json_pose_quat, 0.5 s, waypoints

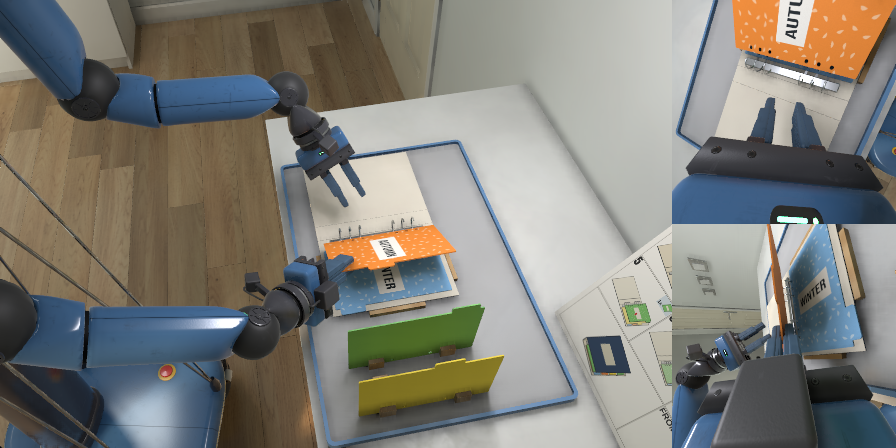R 572 62 93, 54 77 -35, 13 -48 -87, 5. L 580 234 78, 50 -31 -81, -84 -39 -37, 26. Camera 602 -488 888, -5 63 -78, 100 4 -3
{"right": {"position": [0.572, 0.062, 0.093], "rotation": [0.500, -0.817, 0.089, -0.274], "gripper": 0.005}, "left": {"position": [0.580, 0.234, 0.078], "rotation": [0.020, -0.774, 0.553, -0.310], "gripper": 0.026}}

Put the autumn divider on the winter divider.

{"right": {"position": [0.571, 0.061, 0.076], "gripper": 0.000}, "left": {"position": [0.579, 0.234, 0.078]}}
